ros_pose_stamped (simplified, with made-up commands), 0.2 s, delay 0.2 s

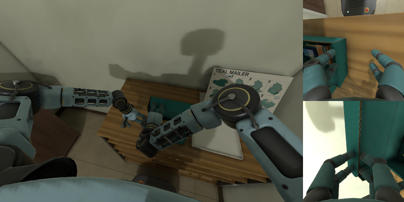R 459 60 1065, 98 -1 -20, -20 1 -98, 0, tips 19 -4 128, 19 10 131, -19 10 131, -19 -4 128. L 406 172 924, 0 -31 -95, 1 95 -31, 80, tips 19 48 131, 19 -48 131, -19 -48 131, -19 48 131. Base. Camera 121 17 1546, 59 14 -79, 23 -97 0
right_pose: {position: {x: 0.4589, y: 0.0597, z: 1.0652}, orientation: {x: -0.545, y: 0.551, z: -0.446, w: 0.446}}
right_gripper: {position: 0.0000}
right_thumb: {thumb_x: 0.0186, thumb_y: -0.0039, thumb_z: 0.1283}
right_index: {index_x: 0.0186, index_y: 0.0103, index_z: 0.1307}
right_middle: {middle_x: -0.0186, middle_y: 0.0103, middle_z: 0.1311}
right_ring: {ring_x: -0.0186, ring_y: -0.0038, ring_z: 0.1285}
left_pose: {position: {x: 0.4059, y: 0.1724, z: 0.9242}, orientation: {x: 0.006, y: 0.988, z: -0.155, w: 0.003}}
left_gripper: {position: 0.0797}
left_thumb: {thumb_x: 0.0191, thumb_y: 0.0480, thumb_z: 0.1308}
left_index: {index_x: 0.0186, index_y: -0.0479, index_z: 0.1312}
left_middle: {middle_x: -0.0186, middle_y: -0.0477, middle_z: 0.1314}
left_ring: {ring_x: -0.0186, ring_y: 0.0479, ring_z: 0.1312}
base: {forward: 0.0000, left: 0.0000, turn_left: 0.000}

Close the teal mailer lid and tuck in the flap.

right_pose: {position: {x: 0.4615, y: 0.0601, z: 1.0600}, orientation: {x: -0.546, y: 0.553, z: -0.445, w: 0.444}}
right_gripper: {position: 0.0371}
right_thumb: {thumb_x: 0.0187, thumb_y: -0.0298, thumb_z: 0.1301}
right_index: {index_x: 0.0186, index_y: 0.0288, index_z: 0.1299}
right_middle: {middle_x: -0.0186, middle_y: 0.0283, middle_z: 0.1304}
right_ring: {ring_x: -0.0186, ring_y: -0.0302, ring_z: 0.1303}
left_pose: {position: {x: 0.4053, y: 0.1745, z: 0.9137}, orientation: {x: 0.006, y: 0.991, z: -0.133, w: 0.000}}
left_gripper: {position: 0.0652}
left_thumb: {thumb_x: 0.0191, thumb_y: 0.0484, thumb_z: 0.1307}
left_index: {index_x: 0.0186, index_y: -0.0363, index_z: 0.1329}
left_middle: {middle_x: -0.0186, middle_y: -0.0393, middle_z: 0.1329}
left_ring: {ring_x: -0.0186, ring_y: 0.0476, ring_z: 0.1307}
base: {forward: -0.0001, left: -0.0001, turn_left: 0.000}
